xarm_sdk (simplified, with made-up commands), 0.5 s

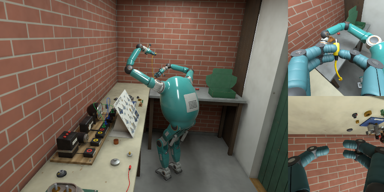R 533 -119 241, 28 75 -59, -92 38 5, 26, tips 0 -22 129, 12 21 130, -12 21 130. L 362 40 552, 1 -94 -34, -98 6 -21, 4, tips 0 13 130, 12 -6 129, -12 -10 131. Base. Camera -1324 1451 752, 76 -57 -31, -59 -80 4
right.set_servo_cartesian([532.8, -119.4, 241.1, 175.1, 53.4, -116.4])
right.set_gripper_position(178)
right.move_thumb(0.0, -22.2, 129.1)
right.move_index(11.5, 21.1, 130.4)
right.move_middle(-11.5, 21.4, 130.5)
left.set_servo_cartesian([362.4, 40.0, 551.7, -148.6, -66.5, -123.0])
left.set_gripper_position(28)
left.move_thumb(0.0, 13.0, 129.9)
left.move_index(11.5, -6.2, 129.4)
left.move_middle(-11.5, -10.3, 130.9)
base.move(0.0, 0.0, 0.0)

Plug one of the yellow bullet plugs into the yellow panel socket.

right.set_servo_cartesian([532.9, -119.5, 240.9, 175.1, 53.4, -116.4])
left.set_servo_cartesian([362.3, 39.9, 551.8, -148.6, -66.4, -123.0])
left.set_gripper_position(5)
left.move_thumb(0.0, 10.5, 128.6)
left.move_index(11.5, -6.1, 129.5)
left.move_middle(-11.5, -7.5, 129.6)
base.move(-0.2, 0.1, 0.0)
